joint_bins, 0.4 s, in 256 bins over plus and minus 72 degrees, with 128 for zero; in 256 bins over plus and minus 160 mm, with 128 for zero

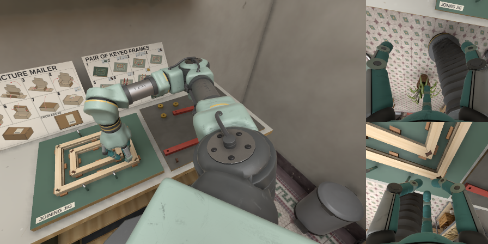R joints 72 63 -80 122 -135 108 -18, 403 -313 100, 0 0 -100, -76 -66 0, 23, tips 0 -20 147, 17 10 147, -17 10 146. L joints 108 27 -94 108 -108 109 -45, 444 85 279, 0 0 -100, 0 -100 0, 142, tips 0 82 147, 71 -41 147, -71 -41 147. Torso joints 440. Base. Head -65 44. Camera 61 -76 619, 30 -65 -70, -91 -42 0

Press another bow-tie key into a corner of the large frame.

116 157 132 148 131 115 151 42 128 128 128 128 128 128 128 128 128 128 128 128 128 128 128 128 255 128 128 128 128 128 128 128 128 128 128 128 128 128 128 128
